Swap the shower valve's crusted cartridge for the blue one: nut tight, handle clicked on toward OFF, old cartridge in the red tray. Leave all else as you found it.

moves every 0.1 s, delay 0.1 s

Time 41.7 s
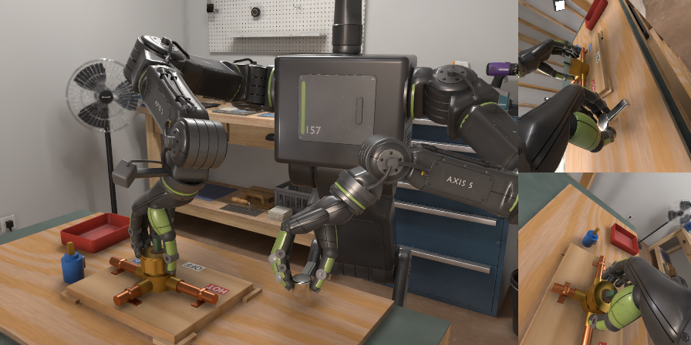C515 R458584423500600500432500573062t515509624i521586626m504585626r487585622l473586610e453512472 L515590415489594468595501469024t516472624i521432625m504433626r488437622l472435609e615562424

Rt500504500i500496500m500495500r500495500
Rt500504500i500496500m500495500r500495500
Rt500499500i500495500m500495500r500495500l499497499
Ri500495500m500499500r500495500l500494500
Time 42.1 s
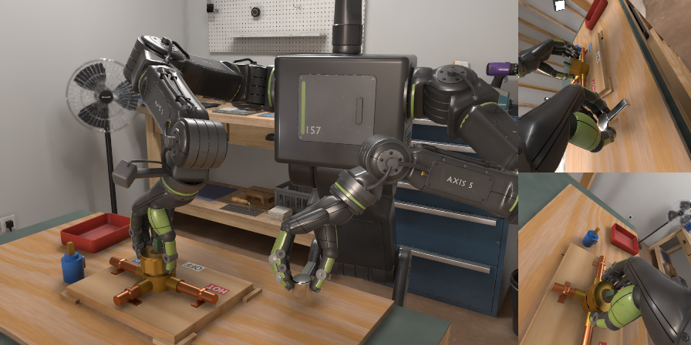C515 R458584423500600500432500573054t515512624i521581626m504580626r487580622l473585609e453512472 L515590415489594468595501469024t516472624i521432625m504433626r488437622l472435609e615562424

Ri500495500r500495500l500494500
Ri500498500r500495500l500494500
Rt501511499i500495499m500496499r500497500l500495500
Rt502523497i500489498m500493498
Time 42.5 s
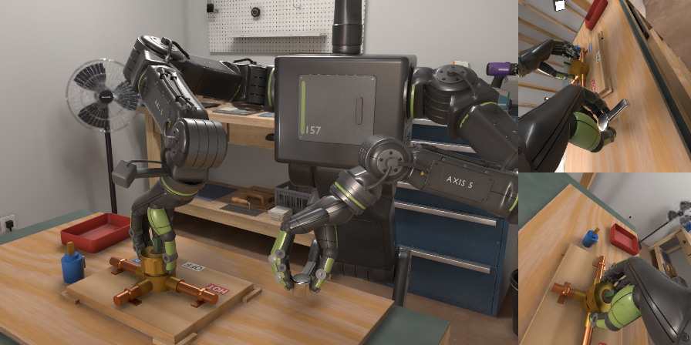C515 R458584423500600500432500573053t515510624i521578626m504579626r487574622l473578609e452512472 L515590415489594468595501469024t516472624i521432625m504433626r488437622l472435609e615562424

Rt502533493i499483496m500490497
R501498501499496500500
R501498501499486500500t502532492i499481496m500488497r500498500l500498500
R501497500500473500500t502531493
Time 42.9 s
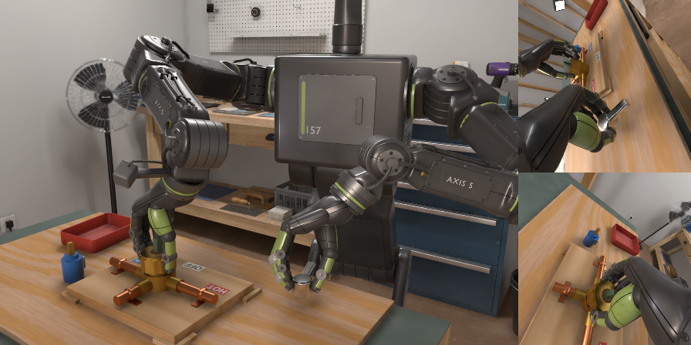C515 R458584423500600499428500570049t516514624i521577625m503578625r487572622l473574609e452511473 L515590415489594468595501469024t516472624i521432625m504433626r488437622l472435609e615562424

R501497500500460500500t501531493i500480496e491485511
R502498500499451500500r501495499
R502498501499448500500
R502497501500449501500e478487525
